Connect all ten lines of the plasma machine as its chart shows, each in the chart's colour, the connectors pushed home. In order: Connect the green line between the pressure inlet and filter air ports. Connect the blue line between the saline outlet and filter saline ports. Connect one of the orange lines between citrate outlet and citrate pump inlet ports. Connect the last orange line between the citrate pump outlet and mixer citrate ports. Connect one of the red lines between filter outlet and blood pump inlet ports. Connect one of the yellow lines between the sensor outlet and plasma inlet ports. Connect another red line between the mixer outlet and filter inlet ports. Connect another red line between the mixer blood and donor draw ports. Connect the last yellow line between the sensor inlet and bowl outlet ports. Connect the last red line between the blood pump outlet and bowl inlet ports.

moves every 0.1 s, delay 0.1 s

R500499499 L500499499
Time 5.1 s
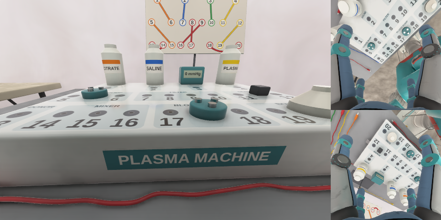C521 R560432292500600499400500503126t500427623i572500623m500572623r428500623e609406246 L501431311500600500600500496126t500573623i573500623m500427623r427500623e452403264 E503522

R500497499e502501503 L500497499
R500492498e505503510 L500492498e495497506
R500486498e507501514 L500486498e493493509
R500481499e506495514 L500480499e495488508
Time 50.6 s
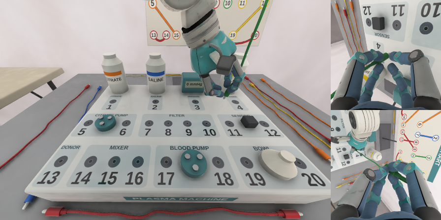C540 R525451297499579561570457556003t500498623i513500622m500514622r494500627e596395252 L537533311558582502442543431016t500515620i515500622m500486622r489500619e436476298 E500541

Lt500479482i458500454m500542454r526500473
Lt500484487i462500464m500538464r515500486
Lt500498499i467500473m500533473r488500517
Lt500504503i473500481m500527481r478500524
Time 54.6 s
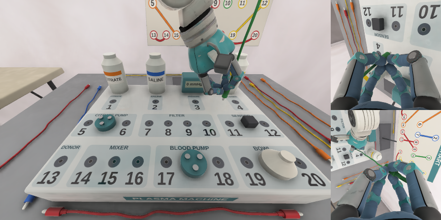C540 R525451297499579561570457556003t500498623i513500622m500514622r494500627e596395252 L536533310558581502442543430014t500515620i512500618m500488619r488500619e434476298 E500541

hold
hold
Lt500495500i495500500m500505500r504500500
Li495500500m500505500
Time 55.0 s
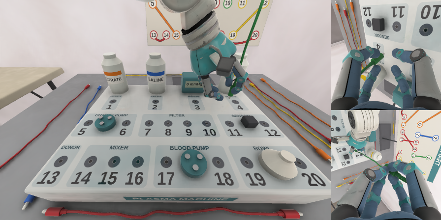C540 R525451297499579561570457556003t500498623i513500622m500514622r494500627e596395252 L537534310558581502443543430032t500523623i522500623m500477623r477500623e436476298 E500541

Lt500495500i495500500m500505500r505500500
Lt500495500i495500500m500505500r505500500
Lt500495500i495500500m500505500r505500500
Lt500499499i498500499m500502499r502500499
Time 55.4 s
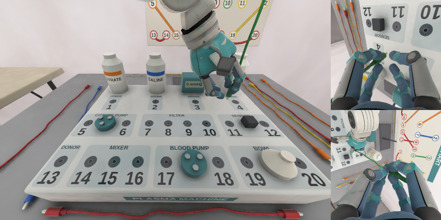C540 R525451297499579561570457556003t500498623i513500622m500514622r494500627e596395252 L537534310558581502443543430019t500516623i517500623m500483623r483500623e435476298 E500541

Lt500489495i484500492m500516492r516500492
Lt500480488i471500480m500529480r529500481
Lt500473480i464500468m500536468r535500469
Lt500505503i504500503m500496503r495500503
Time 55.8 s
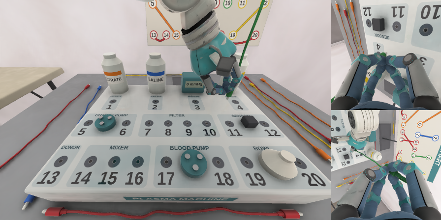C540 R525451297499579561570457556003t500498623i513500622m500514622r494500627e596395252 L537534310558581502443543430000t500507619i505500618m500494619r495500618e435476298 E500541

Lt500507504i509500505m500492504r491500505
Lt500507504m500492504
Lm500495502
Lr498500501
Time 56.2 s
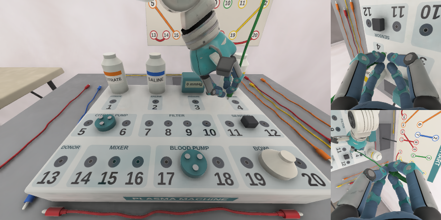C540 R525451297499579561570457556003t500498623i513500622m500514622r494500627e596395252 L537534310558581502443543430012t500513623i512500623m500487622r487500622e435476298 E500541

Lt500495500i496500501m500503501r503500501
Lm500504500
Lt500494500i495500500m500505500r505500500
Lt500495500i493500500m500506500r506500500
Lt500495500i494500500m500505500r506500500
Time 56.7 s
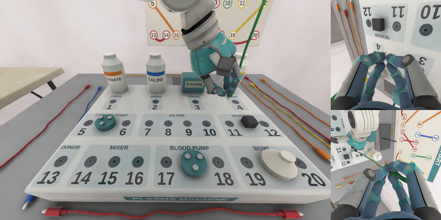C540 R525451297499579561570457556003t500498623i513500622m500514622r494500627e596395252 L537534310558581502443543430006t500509623i510500624m500490623r489500624e435476298 E500541

Lt500495500i494500499m500506500r506500500
Lt500496498i493500497m500505498r506500497
Lt500493496i490500495m500509496r509500495
Lm500508496
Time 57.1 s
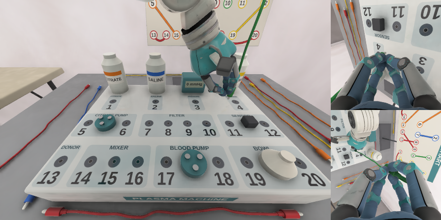C540 R525451297499579561570457556003t500498623i513500622m500514622r494500627e596395252 L537534310558581502443543430001t500506625i508500625m500492625r492500625e435476298 E500541

Lt500493497i490500495m500508496r509500496
Li490500495
Lt500495498i492500496m500506497r506500497
Lt500505499i503500498m500496499r496500498
Lt500516499i514500499m500486499r486500499
Lt500518499i518500499m500483499r483500499
Lt500514499
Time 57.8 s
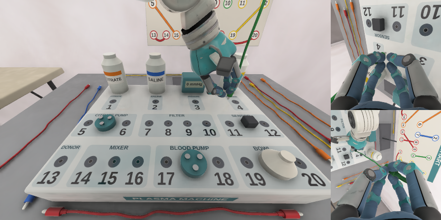C540 R525451297499579561570457556003t500498623i513500622m500514622r494500627e596395252 L537534310558581502443543430015t500515624i513500624m500487623r486500623e435476298 E500541

Li508500499r492500500
hold
Li501500500
R499497500 L499497500t500503500i504500500m500496500r497500500
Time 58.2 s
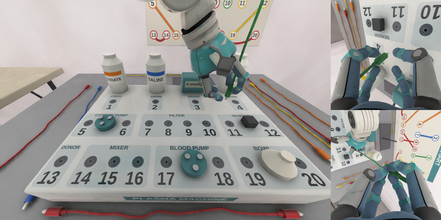C540 R525451297499579561570457556003t500498623i513500622m500514622r494500627e596395252 L537534310558581502443543430036t500525623i524500623m500476623r475500623e435476298 E500541

R498494500 L495494500
R495492502 L489489499
R491492504 L482483499i501500500
R487494505 L475481499
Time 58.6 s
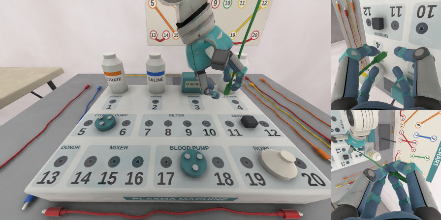C540 R524449298499579561570457557003t500498623i513500622m500514622r494500627e595395252 L533531310558581502443543430042t500528623i528500623m500473623r473500623e433475298 E500541

R486497506 L468481500
R486498507e484496504 L465482501500501501500
R485498508501500500500 L465482502500500502500
R485498507 L467480505499500505500
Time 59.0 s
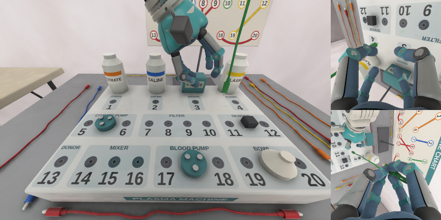C540 R517448301499579561570457556003t500498623i513500622m500514622r494500627e589394254 L519523310558582502442542431042t500528623i528500623m500472623r473500623e420470298 E500541

R486499507 L470478509499500510500
R487499507 L476480511499499511500
R486499507 L484486509499499509500
R486500506 L491492506499500505500
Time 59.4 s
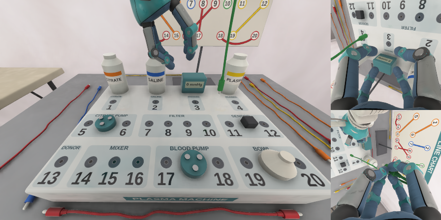C540 R511449305500579562570456556003t500498623i513500622m500514622r494500627e583394257 L507515314547588501438534429042t500528623i528500623m500472623r473500623e412461296 E500541

R487502505 L497496502
R491504504 L500498500500500501500
R494504503
R497503501
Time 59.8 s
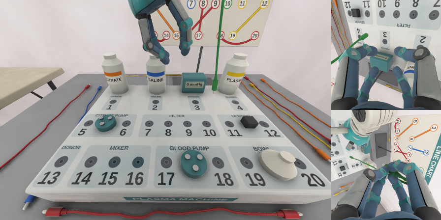C540 R506450307499579562570456556003t500498623i513500622m500514622r494500627e577394259 L506514316543590500437531429042t500528623i528500623m500472623r473500623e413459296 E500541

hold
hold
hold
R500498499
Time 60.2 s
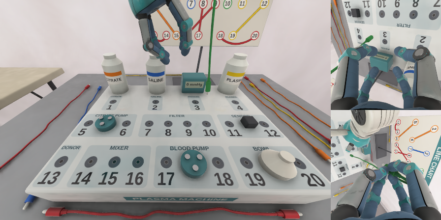C540 R506451308499579562570456556003t500498623i513500622m500514622r494500627e576395260 L506514315543590500437531429042t500528623i528500623m500472623r473500623e413459296 E500541

hold
hold
hold
hold
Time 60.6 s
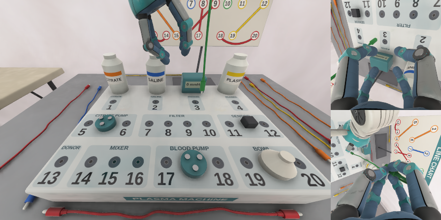C540 R506451308499579562570456556003t500498623i513500622m500514622r494500627e576395260 L506514315543590500437531429042t500528623i528500623m500472623r473500623e413459296 E500541

hold
hold
hold
hold
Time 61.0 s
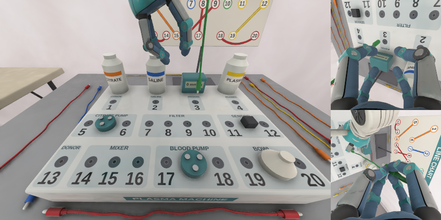C540 R506451308499579562570456556003t500498623i513500622m500514622r494500627e576395260 L506514315543590500437531429042t500528623i528500623m500472623r473500623e413459296 E500541

Rm499481489
Rm499481489
Rm499481489
Rm499481489
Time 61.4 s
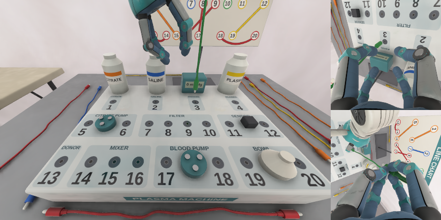C540 R506451308499579562570456556003t500498623i513500622m500514622r494500627e576395260 L506514315543590500437531429042t500528623i528500623m500472623r473500623e413459296 E500541

Rm499481489
Rm499481489
Rm499481489
Rm499481489
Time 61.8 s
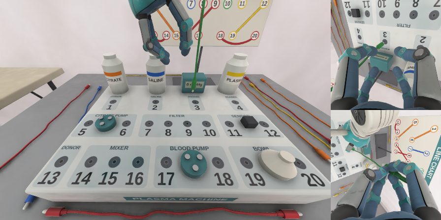C540 R506451308499579562570456556003t500498623i513500622m500514622r494500627e576395260 L506514315543590500437531429042t500528623i528500623m500472623r473500623e413459296 E500541

Rm499481489
Rm499481489
Rm499481489
Rm499481489
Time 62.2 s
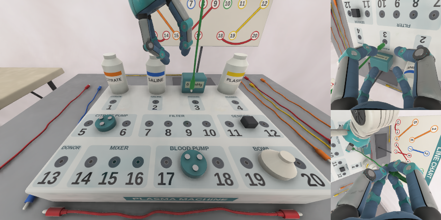C540 R506451308499579562570456556003t500498623i513500622m500514622r494500627e576395260 L506514315543590500437531429042t500528623i528500623m500472623r473500623e413459296 E500541

Rm499481489
Rm499481489
Rm499481489
Rm499481489
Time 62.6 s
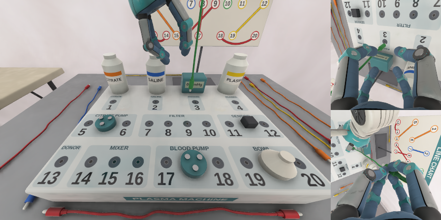C540 R506451308499579562570456556003t500498623i513500622m500514622r494500627e576395260 L506514315543590500437531429042t500528623i528500623m500472623r473500623e413459296 E500541

Rm499481489
Rm499481489
Rm499481489
Rm499481489
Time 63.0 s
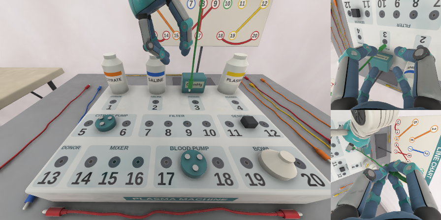C540 R506451308499579562570456556003t500498623i513500622m500514622r494500627e576395260 L506514315543590500437531429042t500528623i528500623m500472623r473500623e413459296 E500541

Rm499481489
Rm499481489
Rm499481489 L500499499
Rm499481489 L502504501500500498500
Rm499481489 L504511503500500496500
Rm499481489 L507520505501500493500
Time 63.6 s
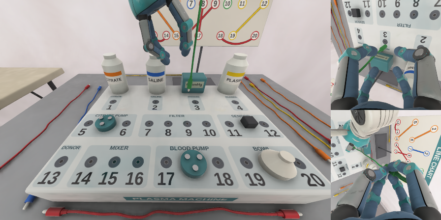C540 R506451308499579562570456556003t500498623i513500622m500514622r494500627e576395260 L506515316544590500437532429042t500528623i528500623m500472623r473500623e413460296 E500541

Rm499481489 L509528507501500490500t500497500i497500500m500503500r504500500
Rm499481489 L511528507501501491500t500496499i494500498m500506498r507500498
Rm499481489 L513524505501501493500t500483493i476500489m500525489r525500488e505520500
Rm499481489 L514518503501500496500t500498500i496500499m500504499r505500499e510514501
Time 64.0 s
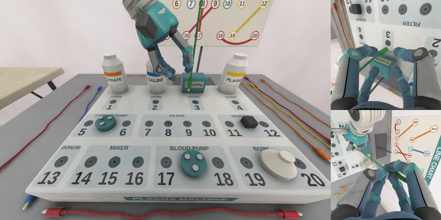C540 R506451308499579562570456556003t500498623i513500622m500514622r494500627e576395260 L510526319555584501441540430038t500525623i525500623m500475623r476500623e413471296 E500541

Rm499481489 L514513500t500485494i480500490m500520490r520500490e513509502
Rm499481489 L512507499t500506503i510500505m500490505r488500505e512505502
Rm499481489 L509504499t500506503i510500505
Rm499481489 Lm500487506r485500506
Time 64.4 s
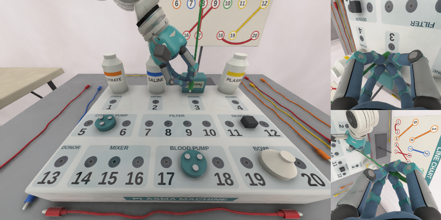C540 R506451308499579562570456556003t500498623i513500622m500514622r494500627e576395260 L516532320558582501442542430011t500514619i510500617m500490617r491500617e417475297 E500541

Rm499481489
Rm499481489 Lt500498501i498500501m500502501r501500502
Rm499481489 L500499500t500495500i495500500m500504500r509500501
Rm499481489 Lt500495500m500505500r507500500
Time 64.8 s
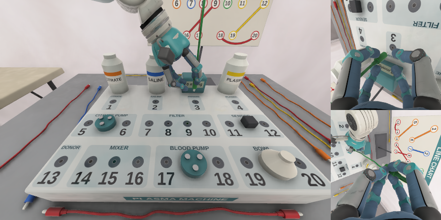C540 R506451308499579562570456556003t500498623i513500622m500514622r494500627e576395260 L517533320558582501442542430031t500522623i522500623m500478623r477500623e418476297 E500541

Rm499481489 Lt500494500i494500500m500505500r507500500
Rm499481489 Lt500495500i495500500m500505500r504500499
Rm499481489 Lt500497499i495500498m500505498r506500498
Rm499481489 Lt500487492i480500487m500521487r521500487
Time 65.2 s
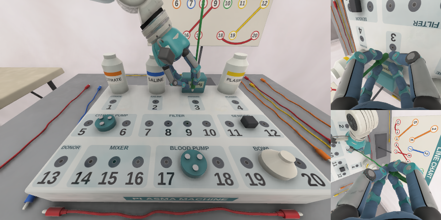C540 R506451308499579562570456556003t500498623i513500622m500514622r494500627e576395260 L517533320558582501442542430019t500515623i517500624m500483624r485500624e419476297 E500541

Rm499481489 Lt500479484i468500474m500533474r532500474
Rm499481489 Lt500479484i466500472m500534471r529500474
Rm499481489 Lt500488492i473500481m500528480r518500486
Rm499481489 Lt500496497i480500488m500520488r509500494
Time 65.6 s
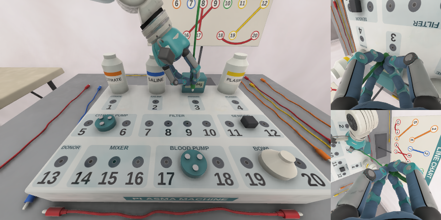C540 R506451308499579562570456556003t500498623i513500622m500514622r494500627e576395260 L517533320558582501442542430007t500507618i514500621m500486621r497500617e419476297 E500541

Rm499481489 Lt500502501i489500495m500511495r501500500
Rm499481489 Lt500509503i499500499m500501499r491500504
Rm499481489 Lm500502499r491500504
Ri481501489m499481489 Lt500505502i498500499
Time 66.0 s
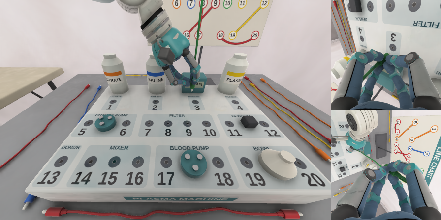C540 R506451308499579562570456556003t500498623i513500622m500514622r494500627e576395260 L517533320558582501442542430013t500511620i515500622m500485622r495500618e419476297 E500541

Ri481501489m499481489 Lt500491495i482500490m500519489r511500493
Rm499481489 Lt500476484i465500473m500535472r530500475
Ri480501489m499481489 Lt500469472i457500452m500543451r538500455
Ri480501489m499481489 Lt500477479i459500455m500541455r530500465
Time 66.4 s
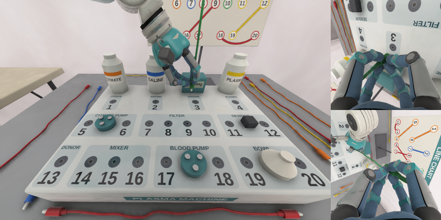C540 R506451308499579562570456556003t500498623i513500623m500514622r494500627e576395260 L517533320558582501442542430008t500508617i514500621m500486621r497500616e419476297 E500541

Rm499481489 Lt500483485i462500465m500536465r525500475
Ri481501488m499481489 Lt500488490i467500473m500531474r518500484
Ri481501488m499481489 Lt500494495i473500482m500524483r511500492
Ri481501488m499481489 Lt500500499i481500489m500517490r504500498
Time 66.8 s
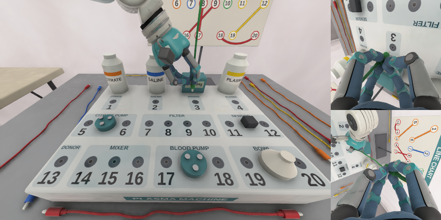C540 R506451308499579562570456556003t500498623i513500623m500514622r494500627e576395260 L517533320558582501442542430006t500507617i515500621m500488621r499500614e419476297 E500541

Ri481501488m499481489 Lt500505502i490500496m500508496r495500504
Ri481501488m499481489 Lt500510504i498500499m500499500r488500507
Ri481501488m499481489 Li497500499m500500499
Ri481501488m499481489 Lt500492495i478500487m500519488r509500493
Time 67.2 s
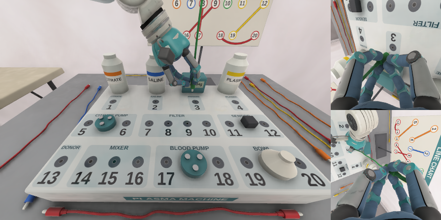C540 R506451308499579562570456556003t500498623i513500623m500514622r494500627e576395260 L517533320558582501442542430014t500513619i516500622m500486622r495500618e419476297 E500541

Ri481501488m499481489 Lt500475482i462500467m500537468r531500470
Ri481501488m499481489 Lt500469473i457500451m500543452r537500455
Ri481501488m499481489 Lt500479481i458500454m500540456r528500467
Ri481501488m499481489 Lt500484487i462500464m500536465r521500480
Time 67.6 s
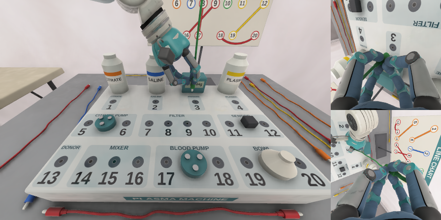C540 R506451308499579562570456556003t500498623i513500623m500514622r494500627e576395260 L517533320558582501442542430006t500507615i514500621m500487621r500500613e419476297 E500541

Ri481501488m499481489 Lt500494497i468500475m500531475r497500507
Ri481501488m499481489 Lt500504504i474500483m500525483r480500525
Ri481501488m499481489 Lt500509507i482500490m500517490r475500526
Ri481501488m499481489 Lt500512506i491500496m500509496r475500520
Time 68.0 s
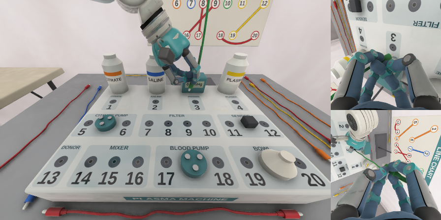C540 R506451308499579562570456556003t500498623i513500623m500514622r494500627e576395260 L517533320558582501442542430000t500501613i514500621m500487621r517500600e419476297 E500541

Ri481501488m499481489 Lt500513505i498500499m500501500r476500514
Ri481501488m499481489 Lt500508503i498500499m500501500
Ri481501488m499481489 Lt500492495i479500487m500520487r504500496
Ri481501488m499481489 Lt500475481i462500467m500537467r530500471
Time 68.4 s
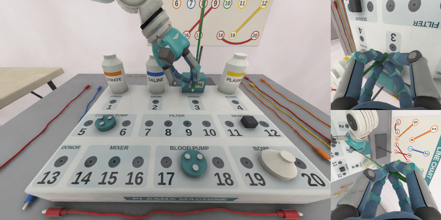C540 R506451308499579562570456556003t500498623i513500623m500514622r494500627e576395260 L517533320558582501442542430018t500516621i516500623m500485623r492500620e419476297 E500541

Ri481501488m499481489 Lt500469471i457500450m500542450r537500454
Ri481501488m499481489 Lt500478480i459500455m500541455r527500468
Ri481501488m499481489 Lt500483487i462500464m500537464r514500486
Ri481501488m499481489 Lt500500502i467500474m500531474r483500524
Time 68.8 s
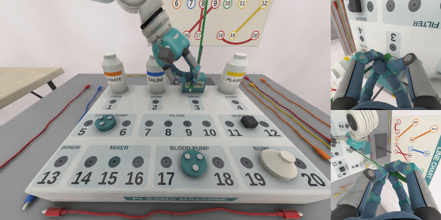C540 R506451308499579562570456556003t500498623i513500623m500514622r494500627e576395260 L517533320558582501442542430000t500497609i514500621m500487621r521500590e419476297 E500541

Ri481501488m499481489 Lt500509509i474500482m500525482r473500533
Ri480501488m499481489 Lt500512508i481500489m500517489r473500527
Ri480501488m499481489 Lt500508505m500518489r482500515
Ri481501488m499481489 Lt500489490i465500469m500534469r506500493
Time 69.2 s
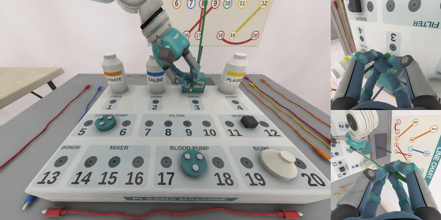C540 R506451308499579562570456556003t500498623i513500623m500514622r494500627e576395260 L517533320558582501442542430003t500503616i514500622m500487621r511500608e419476297 E500541

Ri481501488m499481489 Lt500477478i458500451m500541451r519500475
Ri480501488m499481489 Lt500478479m500541452r518500477
Ri480501488m499481489 Lt500485485i458500452r508500493
Ri480501488m499481489 Lt500490491r495500512
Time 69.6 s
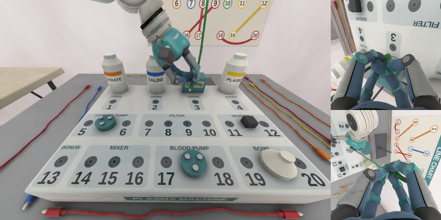C540 R506451308499579562570456556003t500498623i513500623m500514622r494500627e576395260 L517533320558582501442542430000t500496610i514500621m500487621r522500593e419476297 E500541

Ri480501488m499481489 Lt500494495i459500453r490500519
Ri480501488m499481489 Lt500494495r492500515
Ri480501488m499481489 Lt500496497i458500453m500540453r495500509
Ri480501488m499481489 Lt500497498r496500507
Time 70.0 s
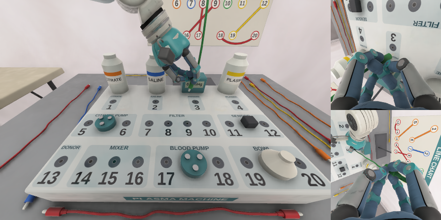C540 R506451308499579562570456556003t500498623i513500623m500514622r494500627e576395260 L517533320558582501442542430000t500491607i514500621m500488621r524500595e419476297 E500541

Ri480501488m499481489
Ri480501488m499481489 Lt500497497
Ri480501488m499481489 Lt500500501i461500462m500538462r492500510
Ri480501488m499481489 Lt500504504i465500471m500533471r487500515
Ri480501488m499481489 Lt500508506i471500479m500527479r483500518
Ri480501488m499481489 Lt500512508i478500487m500520487r478500520
Ri480501488m499481489 Lt500514508i487500493m500512493r475500520
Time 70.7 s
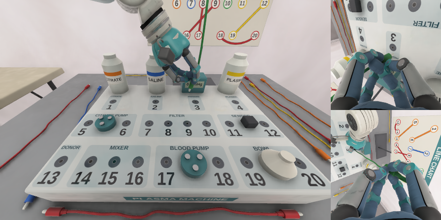C540 R506451308499579562570456556003t500498623i513500623m500514622r494500627e576395260 L517533320558582501442542430000t500494610i514500621m500487621r521500598e419476297 E500541

Ri480501488m499481489 Lt500504502i477500485m500521485r487500510
Ri480501488m499481489 Lt500485487i462500465m500536465r510500489
Ri480501488m499481489 Lt500476477i458500451m500541451r520500475
Ri480501488m499481489 Lt500479480m500541452r517500479
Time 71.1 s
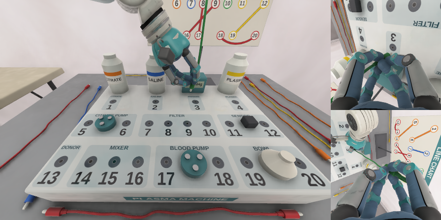C540 R506451308499579562570456556003t500498623i513500623m500514622r494500627e576395260 L517533320558582501442542430003t500504617i514500621m500487621r510500608e419476297 E500541

Ri480501488m499481489 Lt500487488i458500452r506500495
Ri480501488m499481489 Lt500497498m500541453r492500515
Ri480501488m499481489 Lt500499501i458500453r489500519
Ri480501488m499481489 Lt500498499m500540453r491500516
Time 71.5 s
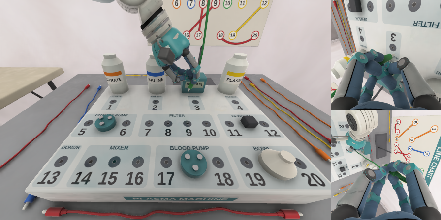C540 R506451308499579562570456556003t500498623i513500623m500514622r494500627e576395260 L517533320558582501442542430000t500490606i514500621m500488621r525500590e419476297 E500541

Ri480501488m499481489 Li458500453r494500510
Ri480501488m499481489 Lr496500507
Ri480501488m499481489 Lt500498498i458500454m500540454r495500507
Ri480501488m499481489 Lt500501501i460500459m500538459r493500510
Ri480501488m499481489 Lt500507505i468500474m500530474r483500517
Ri480501488m499481489 Lt500520511i490500494m500508494r466500525
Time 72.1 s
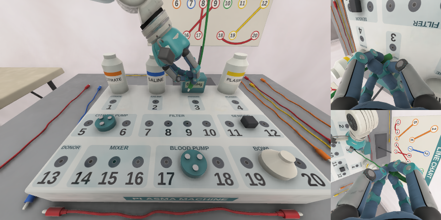C540 R506451308499579562570456556003t500498623i513500623m500514622r494500627e576395260 L517533320558582501442542430000t500490607i514500621m500488621r524500595e419476297 E500541

Ri480501488m499481489 Lt500530515i508500502m500491502r456500528
Ri480501488m499481489 Lt500525510i510500502m500489502r460500521
Ri480501488m499481489 Li511500502m500489502
Ri480501488m499481489 Li506500501m500493501
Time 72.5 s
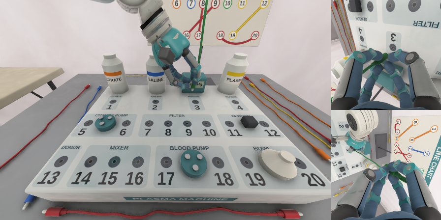C540 R506451308499579562570456556003t500498623i513500623m500514622r494500627e576395260 L517533320558582501442542430023t500517622i519500622m500482622r489500620e419476297 E500541

Ri480502488m498481489 Li502500500m500498500r495500501
Ri480502488m498481489 Lt500501500i499500500
Ri480502488m498481489 Lm500501500
Ri480502488m498481489 L499498499t500505500i504500500m500497500r495500500
